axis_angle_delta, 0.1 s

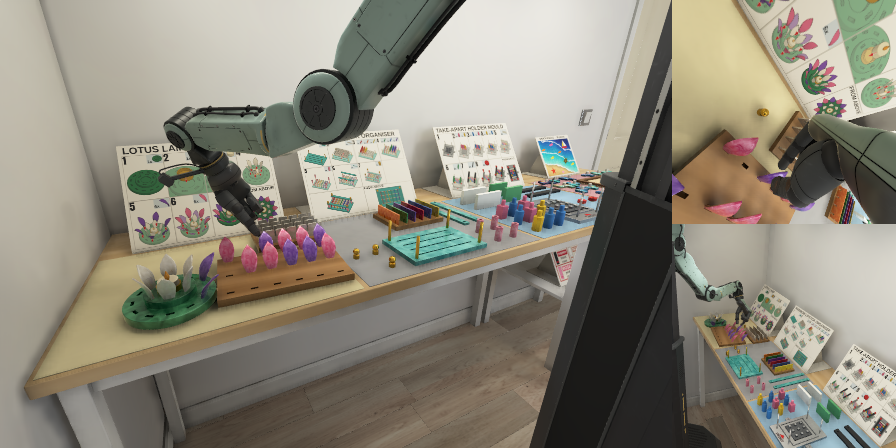R 581 -210 78, -63 11 -77, 39 -81 -43, 4, tips 20 40 148, 21 73 150, 8 52 90, -14 49 80. Base. Camera 209 425 357, 24 -90 -36, -97 -25 -2

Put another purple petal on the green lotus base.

position: -0.6 -0.1 -0.7; rotation: -0.53 -0.03 0.85 3.0; thumb: 0.0 0.0 0.0; index: 0.0 -0.1 0.0; middle: 0.0 0.0 0.0; ring: 0.0 0.0 0.0
base: 0.0 0.0 0.0
